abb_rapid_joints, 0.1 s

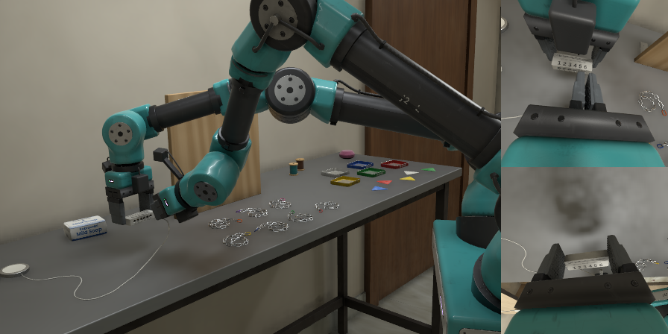R joints -11 74 36 160 -76 39, 807 0 83, -1 0 -100, -38 -92 0, 69. L joints -19 52 103 13 -32 151, 735 6 97, 81 -34 -47, -39 -92 0, 5. Camera 225 1024 435, 28 -94 -22, -96 -27 -4
T_ROB_R: MoveAbsJ [-10.8,73.6,35.6,159.6,-76.0,39.3], vmax, fine, tool0;
T_ROB_R: g_MoveTo 68.8;
T_ROB_L: MoveAbsJ [-19.2,51.9,103.4,12.7,-31.5,151.3], vmax, fine, tool0;
T_ROB_L: g_MoveTo 4.8;

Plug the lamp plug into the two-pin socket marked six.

T_ROB_R: g_MoveTo 55.0;
T_ROB_L: MoveAbsJ [-19.3,52.5,102.0,13.1,-31.0,150.7], vmax, fine, tool0;
T_ROB_L: g_MoveTo 0.0;
